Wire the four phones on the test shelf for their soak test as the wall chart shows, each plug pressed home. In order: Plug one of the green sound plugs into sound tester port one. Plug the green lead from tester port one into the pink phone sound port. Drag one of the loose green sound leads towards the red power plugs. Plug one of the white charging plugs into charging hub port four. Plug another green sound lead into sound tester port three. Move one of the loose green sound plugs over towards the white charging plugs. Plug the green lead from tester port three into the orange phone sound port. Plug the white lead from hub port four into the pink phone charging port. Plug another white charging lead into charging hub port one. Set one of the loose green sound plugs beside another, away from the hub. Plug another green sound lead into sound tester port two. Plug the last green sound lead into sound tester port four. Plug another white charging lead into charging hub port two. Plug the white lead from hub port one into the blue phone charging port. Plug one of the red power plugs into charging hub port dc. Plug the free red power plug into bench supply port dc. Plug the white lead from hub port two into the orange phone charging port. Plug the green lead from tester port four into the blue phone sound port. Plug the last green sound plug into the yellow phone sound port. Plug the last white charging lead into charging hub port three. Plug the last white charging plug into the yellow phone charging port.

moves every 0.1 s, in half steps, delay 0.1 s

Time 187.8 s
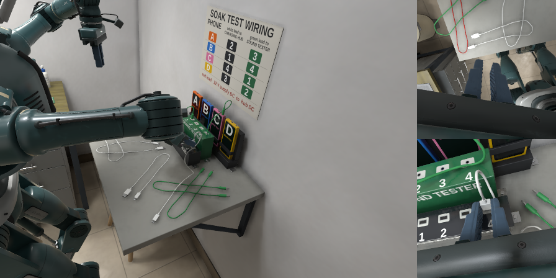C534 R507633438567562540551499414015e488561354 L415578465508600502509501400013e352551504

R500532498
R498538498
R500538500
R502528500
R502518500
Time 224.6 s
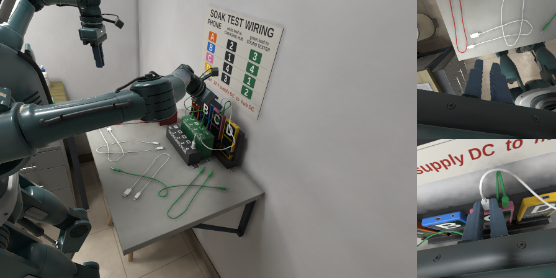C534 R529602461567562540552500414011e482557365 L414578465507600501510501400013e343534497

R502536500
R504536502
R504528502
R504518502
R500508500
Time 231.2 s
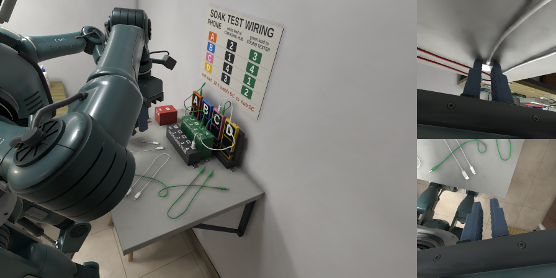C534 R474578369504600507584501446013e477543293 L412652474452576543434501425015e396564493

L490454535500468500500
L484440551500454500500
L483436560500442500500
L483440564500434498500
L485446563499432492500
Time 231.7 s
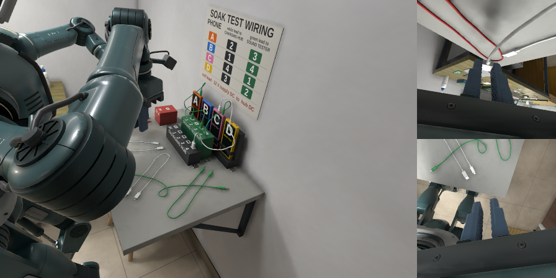C534 R474578369504600507584501446013e477543293 L408639484441577524463501407015e383558500

L487450561500432484500
L494452556503432476500e416484513
L502454551505434470500
L524456539512440465500
L547458526519446460500
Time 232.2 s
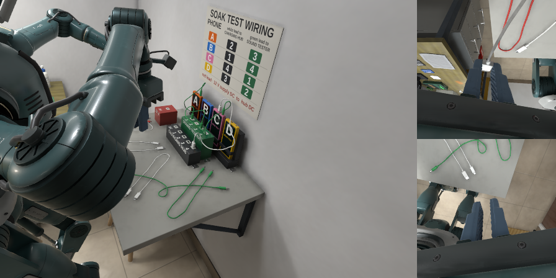C534 R474578369504600507584501446013e477543293 L406625500452587488528502404015e360554504

L579460499523468454500
L604466474526488453500
L616474455525498457500e529472493
L617484445525500459500
L616494439525502461500
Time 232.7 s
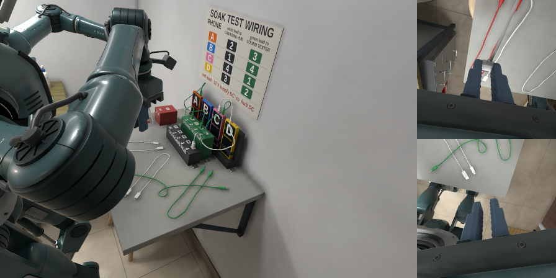C534 R474578369504600506584500446013e477543293 L428616498495600498553501415015e356550503

L612504434522502462500
L610510432522502462500
L609514430522500462500
L609518430525500461500e594494470
L606522434527502459500e599500463
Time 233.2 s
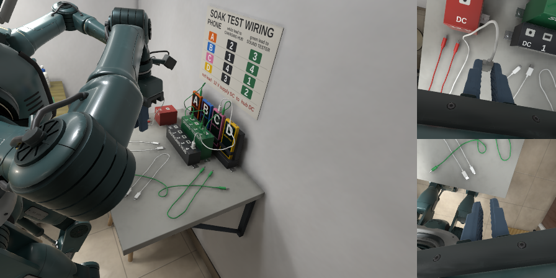C534 R474578369504600506584500446013e477543294 L459616480531593520553501415015e375547500

L602526437527502457500
L597530443527500455500
L581540459522500464500
L561548477515502478500
L537542494507502489500
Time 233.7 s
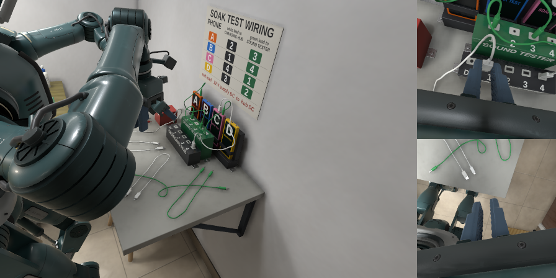C534 R474578369504600506584500446013e477543293 L485623464562569538552500415015e401552489

L518532504
L506518505
hold
hold
hold
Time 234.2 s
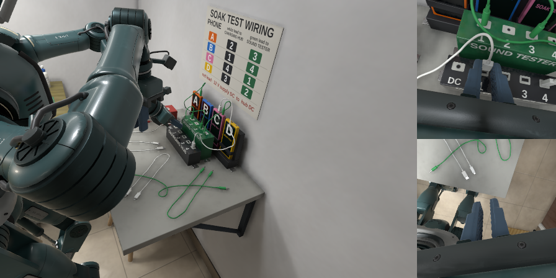C534 R474578369504600506584500446013e477543293 L491630463566564539551500414015e405558486

hold
hold
L500506502502500498500
L502512502
L502514500
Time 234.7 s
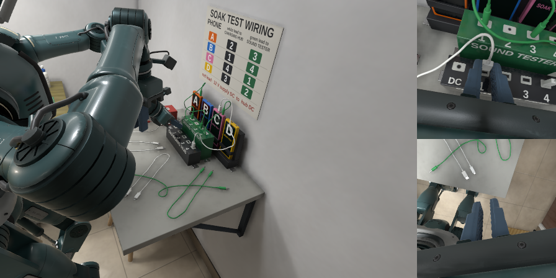C534 R474578369504600506584501446013e477543293 L491631463566563540551501414015e405559486

L500512500
L500510500
L500510500
L500512500
L500512500
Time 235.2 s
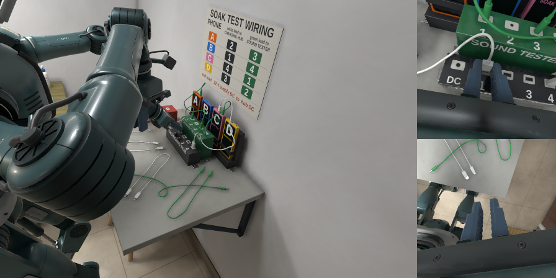C534 R473578369504600507584500446013e477543293 L491633463567563540551501414015e406561486

L500512500
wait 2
L500520500
L500528500
L498532500
L498538500
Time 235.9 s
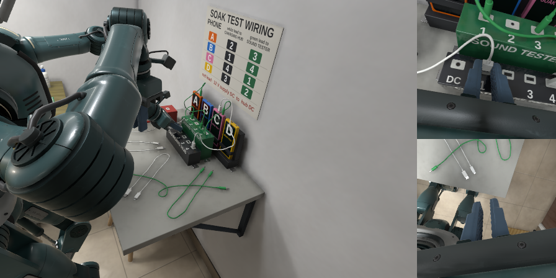C534 R473578369504600507584500446013e478543293 L491634463567562541552501414015e406562486

L500536502
L502528502
L502518502
L500508500
L500502500
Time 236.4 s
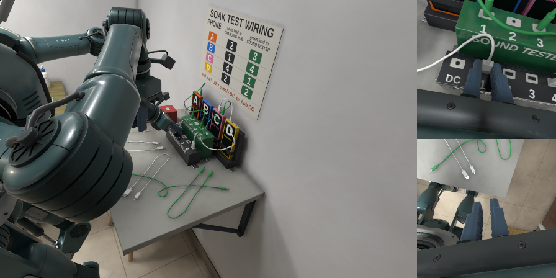C534 R473578369504600507584500446013e477543293 L491635463568561541551500414015e406563486

L500498500
hold
hold
R505510507498504502527 L500498500500500500510
R514522516496512504500 L498498500500500500508
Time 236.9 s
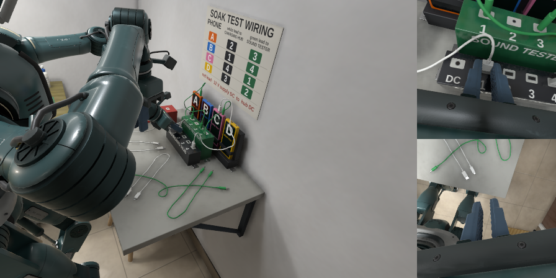C534 R474578369504600506584501446013e477543293 L491635463566563540551500414015e406562486

R521534525491536507500 L491490495
R529544531487560511500 L477480487
R534554538488572515500e519496548 L454460479498500502500
R539562545490578517500 L432440474497502506490
R541564547492580517500 L415430482492508513500
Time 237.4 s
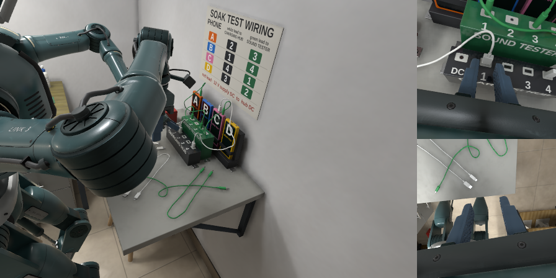C534 R480588376495600498556501417040e482542303 L485630461566564539551500414023e404558488

R541566547494580517500 L404428493487512523500
R543568547498582518500e516526532 L399426503485514526500e393430534
R543568547502582518500e513528524 L397426506487516527500
R543566547506582519500e512532515 L396426508489518527500
R543566549508582517500e511536509 L396426508489518527500
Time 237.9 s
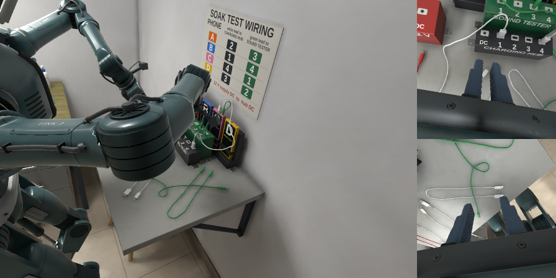C534 R492606389477597504482500402040e487549314 L460610460556579526542501409013e379541496

R541564549512584515500e508536501 L396428510489516529500
R541562547514586516500e505534493 L394428510488518531500
R541560543517586512500e503532488 L394426508490520531500
R539558543519586510500e500526482 L398428509490520533500
R534556540521588506500 L410436510492520537500
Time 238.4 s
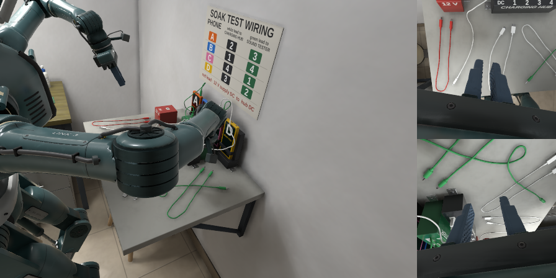C534 R504624401477591534417500444040e489558315 L431590463536593511527501404013e349539499

R530550534520586502500 L429448508494520538500
R521538525518570500500e498484500 L457470503495516528500
R514524516514552500500e498470514 L482488502496510516500
R511518511510544499500e500474518 L494496501499506510500
R509520509510542499500e502496516 L496496502499504508500
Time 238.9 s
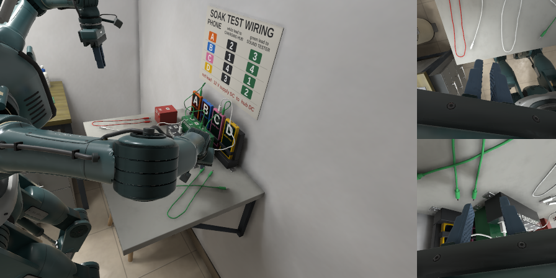C534 R511636409507583555400501510040e489557314 L415579465512599502512501401013e343538498

R505520511510542499500e504522502 L496498500499502506500
R505522511510542497500e505558491
R509520509509540495500
R509522507506528497500
R505520507504512498500
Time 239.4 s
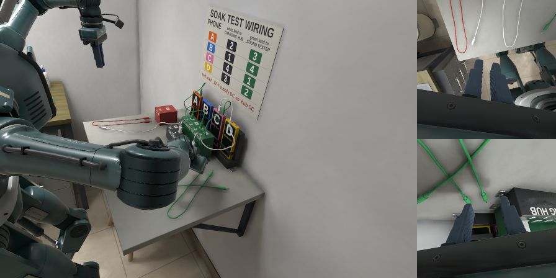C534 R513642411530578555411501546040e490565315 L415578465507600502510501400013e345537498

R504514504502504498500
hold
hold
hold
R510508515500496500479
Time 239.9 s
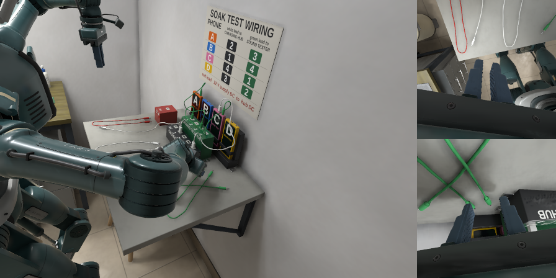C534 R514645412534577555414501552040e490569316 L415578465507600502510501401013e345537498

R521516531500492500500
R522520537500490500500 L502500502
R520520535500492500500
R514518522500496500500
R507516509500498500500
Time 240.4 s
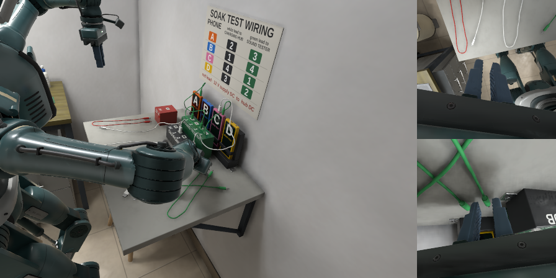C534 R518649420530577556411501546019e491570324 L415578465507600502510501401013e345537498

R502512502
R500506500
R500504500500500500481
hold
hold
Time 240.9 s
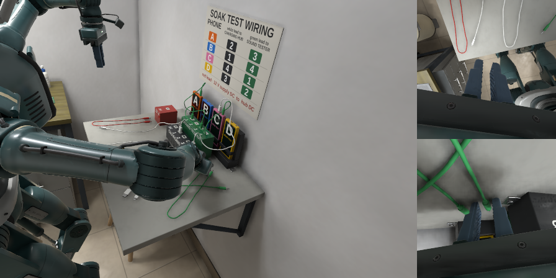C534 R519651421530577557411501545019e491571326 L415578465508600502510501401013e345537498

hold
L500500500
hold
hold
R500488496e502482500
R505468489
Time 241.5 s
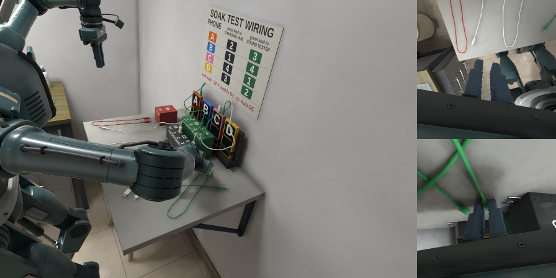C534 R519651421530577557411501545009e491571326 L415578465508600502510501401013e345537498

R521442470500504500500
R536430448500512500500
R555438424500520500500
R569456405500528500500e484472430
R578478396500536500500
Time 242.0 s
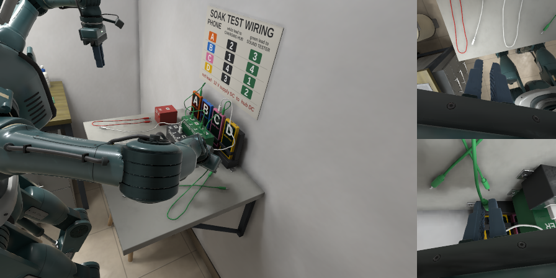C534 R527637409535577554415501553009e490562315 L415578465508600502510501400013e345538498

R576498402500542500500
R561524424498554500500e495538473
R542540452498562498500e505544507
R516556482500552498500e513540530
R498564502500534498500e512538540 Le502502500
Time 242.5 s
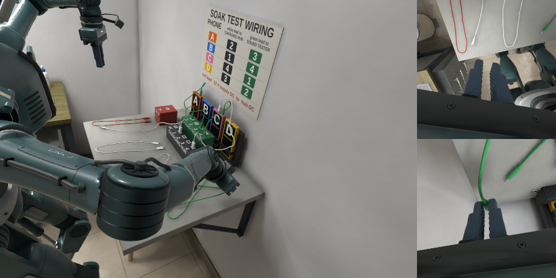C534 R544639386554577533446501584009e488566305 L415578465507600502510501401013e345537498

R493554505500518500500
R496536504
R498516502
hold
R500500500
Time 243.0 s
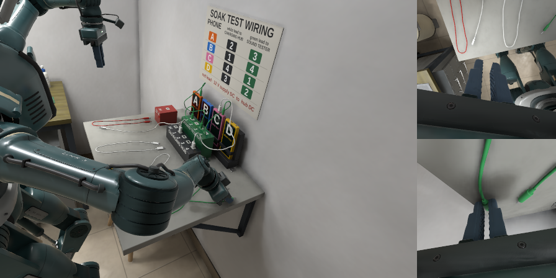C534 R543651387560577524461501592009e489573311 L415578465508600502510501401013e345538498

hold
R500500500500500500510
R500500500500500500509
R498498500
R490490497
R481476492
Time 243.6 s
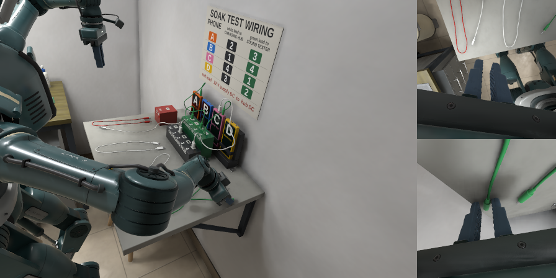C534 R543651387559577524461501592018e489573311 L415578465507600502510501401013e345538498

R461452490500502500500
R446436498500508500523e496470479
R444446536500524500500e510478537
R451472573500540500500e523494601
R469506575500544500500
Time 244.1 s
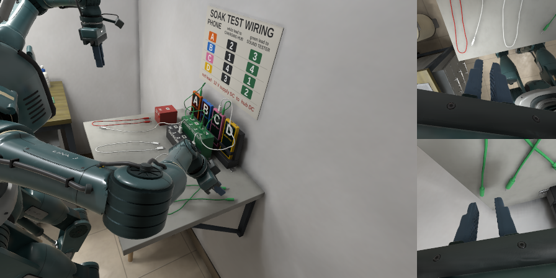C534 R532639388562576520469501595030e489568309 L415578465508600502510501401013e345537498

R488528551500538500500
R500534522500522500500
R505528507
R504516500
hold
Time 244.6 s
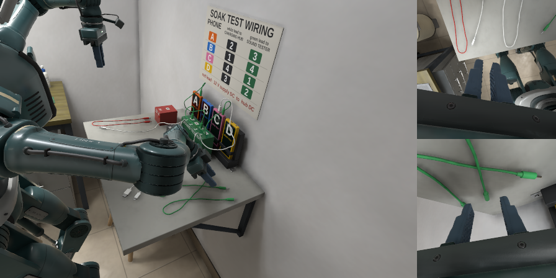C534 R529644400565576502495501600041e492573330 L415578465508600502510501400013e345538498

hold
hold
R516508500500502500479
R530518501500506500500
R536522502500506500500
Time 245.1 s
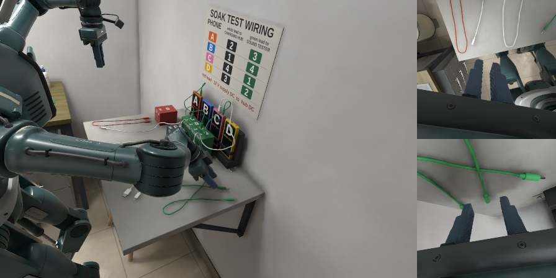C534 R531646400565576502496501600036e491573330 L415578465508600502510501401013e345538498

R534520500500506500500
R522518499
R510518501
R502514502
R500506500
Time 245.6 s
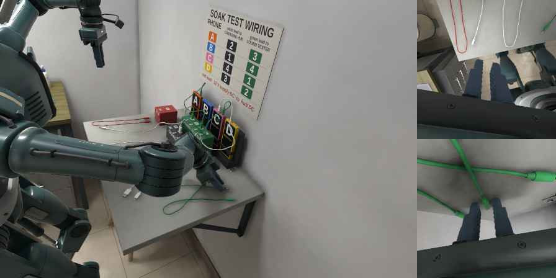C534 R537651400565576500500501600020e491577333 L415578465508600502510501401013e345538498

hold
R500504500500500502481
hold
hold
R500504498500500500500
hold
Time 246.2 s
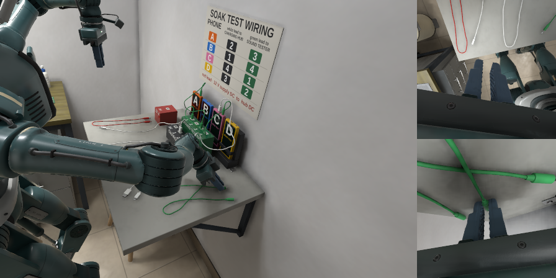C534 R537651400564577500500501600009e491577334 L415578465508600502510501401013e345538498

hold
R500486500
R498464500500498500500e503474492
R492434503500484500500
R479418504500466500500
R469416505500446500500
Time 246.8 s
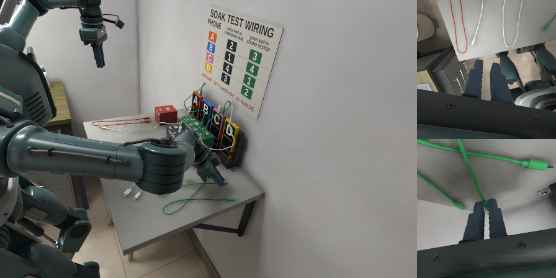C534 R536644401564577503494501600009e492572331 L415578465507600501510501401013e345538498

R463426506500432502500
R459434509500426502500e485458418
R458442513500424500500e483462434
R458450515500422500500
R460456518500422500500
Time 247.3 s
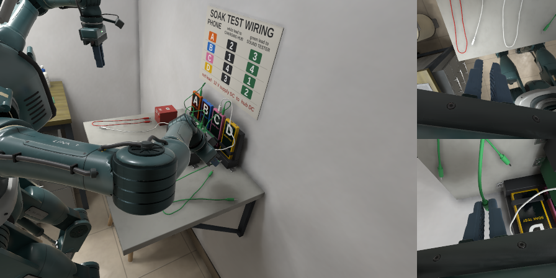C534 R526624403550577539438501578009e489561310 L415578465508600502510501401013e345538498

R464462520500426500500
R467466520500430500500
R469470523496430502500
R467474524490428503500
R467474528484424500500
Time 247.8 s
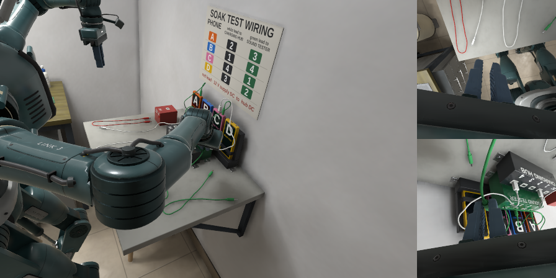C534 R517614408514578561402501521009e487558304 L415578465507600502510501401013e345537498

R466476530482422498500
R468480533480424496500
R472482535481424492500
R476484536479426488500
R478486538480426484500
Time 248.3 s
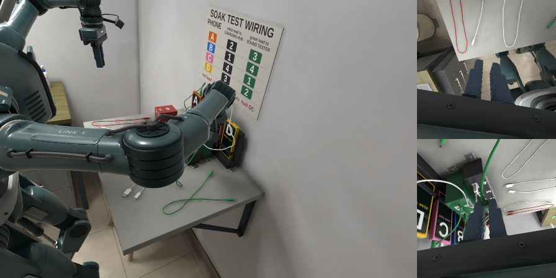C534 R508607417477587543412500452009e491559325 L415578465507600502510501401013e345537498

R481488540482426480500
R485492543485428476500e474478604
R489496547487430472500e467476599
R490496549489430469500
R494500554494430465500
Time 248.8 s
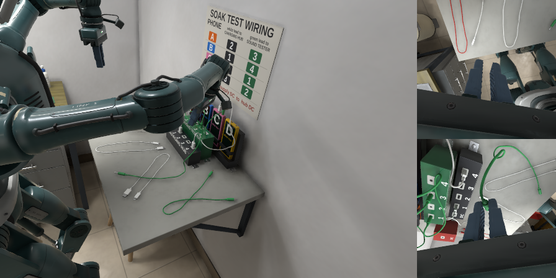C534 R503605429477597510463500407009e486554355 L415578465507600502510501401013e345538498

R498504556498432464500
R499506558502434462500
R503508563506434460500
R506512567513440457500
R510518572522448452500
